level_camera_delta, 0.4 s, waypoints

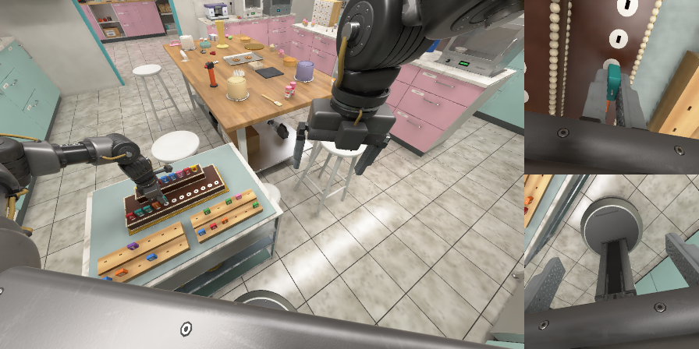R 130 251 235, 0 100 0, 99 0 -13, 110. L -432 647 404, 0 100 0, 51 0 -86, 11. Camera 749, 0 77 64, 100 0 0

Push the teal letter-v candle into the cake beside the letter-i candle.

R500500500500500500500 L500521500500500500489
